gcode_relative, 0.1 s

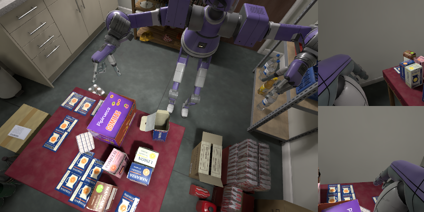R 541 -416 332, 45 18 -88, 73 -64 24, 72, tips 15 -12 123, 16 106 124, 6 44 74, -10 40 66. L 460 246 391, 15 -46 -87, -96 14 -24, 72, tips 15 12 123, 15 -105 124, 7 -44 74, -10 -40 66. Base. Camera 937 -130 877, -50 -5 -87, -22 97 7

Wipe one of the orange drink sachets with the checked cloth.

T1 G91 G1 X0.0 Y0.0 Z0.0 A0.0 B0.0 C0.0 S71.4
T2 G91 G1 X0.0 Y0.0 Z0.0 A0.0 B0.0 C0.0 S71.6
M100 (base) -0.5 -7.9 0.4
